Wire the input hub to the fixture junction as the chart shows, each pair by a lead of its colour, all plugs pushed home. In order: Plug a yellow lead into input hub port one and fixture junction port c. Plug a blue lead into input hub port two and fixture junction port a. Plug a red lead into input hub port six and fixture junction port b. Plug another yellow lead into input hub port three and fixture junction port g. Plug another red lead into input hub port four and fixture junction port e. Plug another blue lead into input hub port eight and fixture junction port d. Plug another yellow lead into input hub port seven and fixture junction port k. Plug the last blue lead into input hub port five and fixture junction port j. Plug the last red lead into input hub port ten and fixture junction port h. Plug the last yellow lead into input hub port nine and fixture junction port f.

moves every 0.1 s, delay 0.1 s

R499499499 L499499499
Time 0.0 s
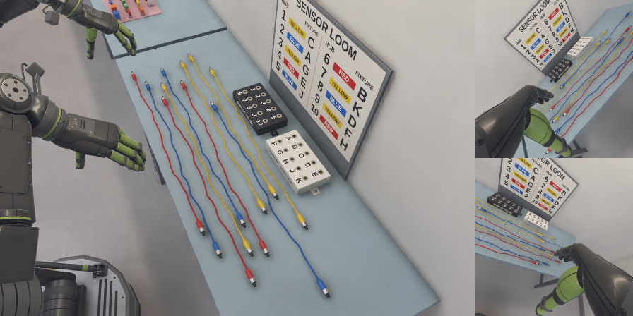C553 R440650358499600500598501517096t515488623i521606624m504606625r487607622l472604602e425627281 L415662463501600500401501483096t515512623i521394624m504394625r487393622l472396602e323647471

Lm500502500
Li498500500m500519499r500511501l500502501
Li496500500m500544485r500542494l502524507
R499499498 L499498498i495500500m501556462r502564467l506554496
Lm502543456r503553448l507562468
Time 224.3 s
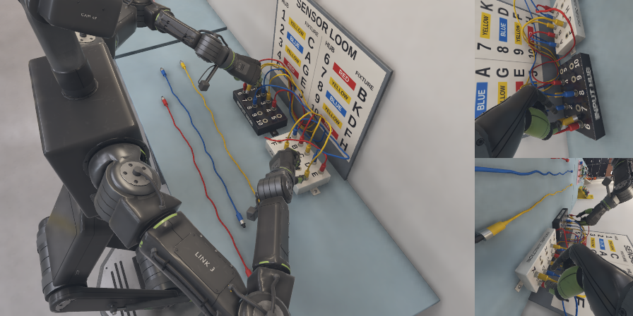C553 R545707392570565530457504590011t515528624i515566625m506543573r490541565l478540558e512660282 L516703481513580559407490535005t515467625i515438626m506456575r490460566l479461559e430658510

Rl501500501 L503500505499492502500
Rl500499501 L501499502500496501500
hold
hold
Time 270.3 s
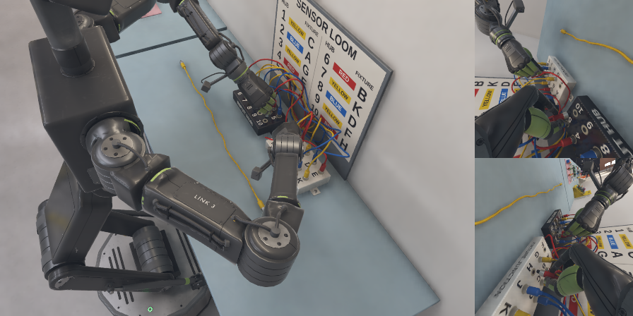C553 R545708414553581526458499591002t519534624i516558626m507544565r490542557l479541552e516647309 L528707453553580528457497590003t519467624i516442626m507455565r490458558l478459552e448640516

hold
hold
hold
R498503499502500502500 L499502500502500501500
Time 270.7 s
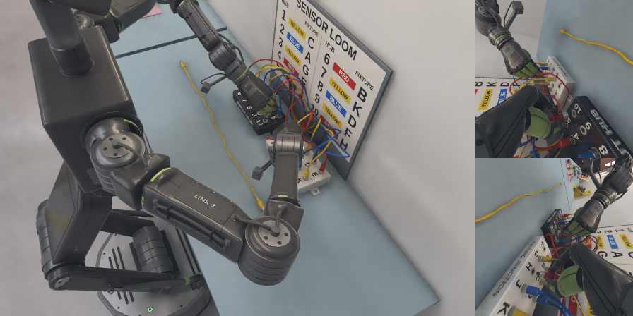C553 R545708414553580526458499591002t516533624i516558626m507544565r490542558l479541552e516647309 L528707453553580528457497590003t519467624i516442626m507455565r490458558l478459552e448640516

R497507498504500503500 L498505499503501502500
R498506498 L498505498503501501500
R498503499 L499503499
R498502500501500500500 L499503500
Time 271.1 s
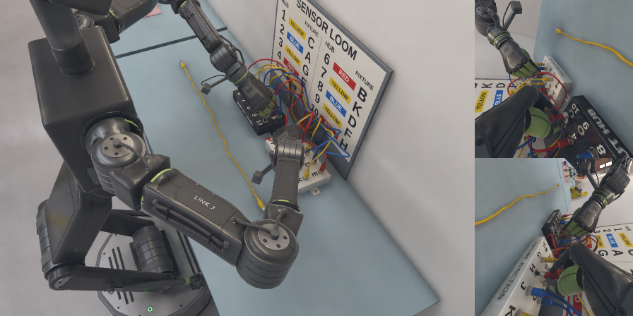C553 R545711413551581529458494591002t516533624i516558626m507544565r490542558l479541552e515648308 L528709452552580530458493590003t519467624i516442626m507455565r490458558l478459552e450640514

R499502501 L499503501
R501502502 L500501502
R502501502 L502501502
R502500501 L502501502
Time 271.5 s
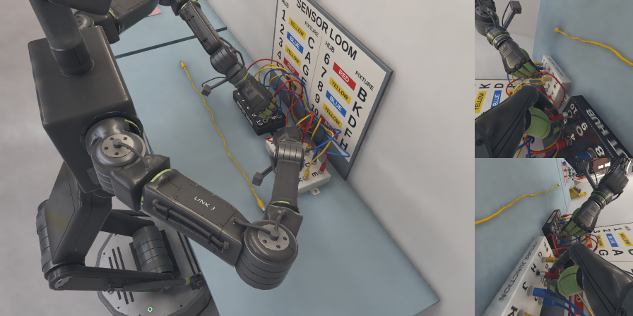C553 R546712414551581530458493591002t516533624i516558626m507544565r490542558l479541552e516649309 L529710453552580531458493590003t519467624i516442626m507455565r490458558l478459552e450641514

R501500501500501499500 L501501501
R497501499502501495500 L497501500502500495500t500492498i501507498
R493502497504500490500 L492502498505500490500t500490497i501509497m500500499r500499499
R491503496505499488500t500508498 L490503497506500488500t501489497i501510497l500500499
